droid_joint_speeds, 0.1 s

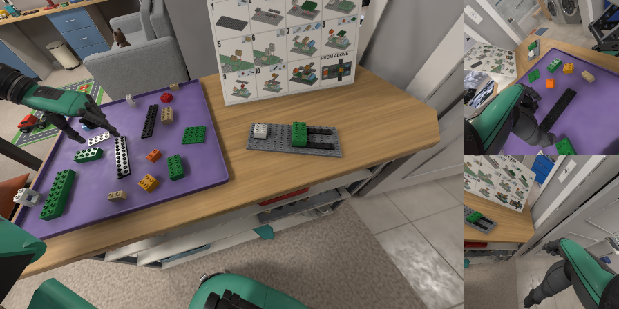R joints 91 86 -15 131 -80 106 -136, 390 -303 278, 0 0 -100, 100 -1 0, 96, tips 15 -12 123, 21 106 124, 4 106 125, -13 107 122, -28 104 102. L joints 85 114 -67 100 136 -80 -78, 380 492 80, -1 -1 -100, -45 89 0, 53, tips 15 0 124, 15 -93 125, 6 -44 74, -10 -41 66, -21 -39 60. Torso joints 89. Base. Camera 232 32 349, 53 30 -79, 34 -93 -13

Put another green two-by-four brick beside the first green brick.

[0.00, 0.02, 0.00, 0.00, 0.01, -0.01, 0.00, 0.00, 0.000, 0.000, 0.000, 0.000, 0.000, 0.000, 0.000, 0.000, 0.000, 0.000, 0.000, 0.000, 0.000, 0.000, 0.000, -0.01, 0.04, -0.18, -0.60, 0.07, -0.21, -0.44, 0.45, 0.000, 0.000, 0.000, 0.000, 0.000, 0.000, 0.000, 0.000, 0.000, 0.000, 0.000, 0.000, 0.000, 0.000, 0.000, 0.000, 0.000, 0.000, 0.00]
